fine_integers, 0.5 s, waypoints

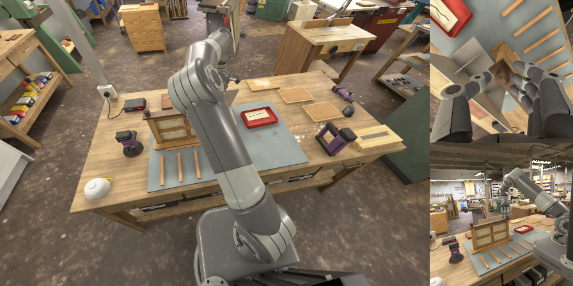R 689 -10 297, 0 0 -100, -79 61 0, 43, tips 0 -34 176, 30 31 178, 0 33 178, -30 31 178. Base. Head -11 53. Camera 13 143 847, 59 -11 -80, -19 -98 0
68924,-986,29684,13773,-28198,-27,4325,0,-3373,17591,3034,3098,17786,0,3283,17842,-3034,3082,17767,0,0,0,-1899,9297

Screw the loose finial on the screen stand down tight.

67202,-1026,33575,13776,-28198,-25,4857,0,-4037,17591,3034,3855,17820,0,3817,17840,-3034,3833,17870,0,1,-4,-1894,9295
